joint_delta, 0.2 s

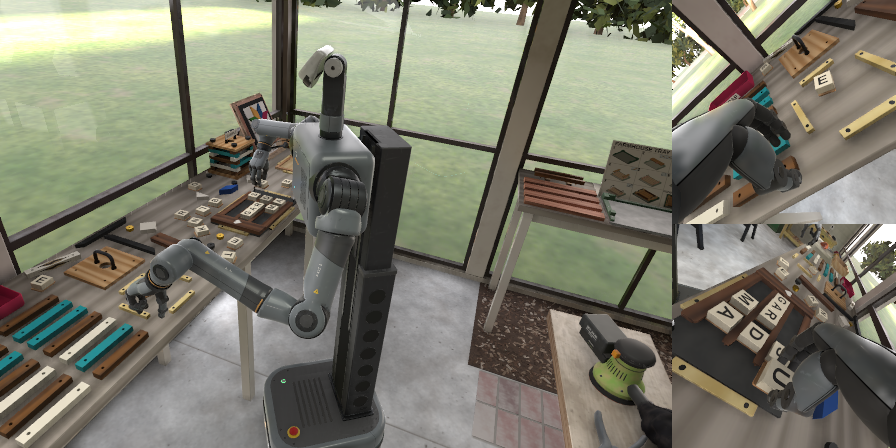R joints -41 61 40 71 109 -91 -102, 162 -681 921, -1 -1 -100, 60 80 -1, 35, tips 17 21 123, 26 72 125, 6 72 124, -14 42 57. L joints 13 24 -24 111 29 -74 0, 550 121 935, 0 0 -100, -81 59 0, 45, tips 17 -16 124, 26 -77 125, 6 -77 125, -13 -40 67. Torso joints 746. Base. Camera 361 1064 1744, -27 -82 -51, -96 27 8

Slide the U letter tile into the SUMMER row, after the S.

R502500499498500500499485t502519495i499490498m500491497r500500500 L500500500500500500500501t500501500i500500500m500501500r500500500 B500500500
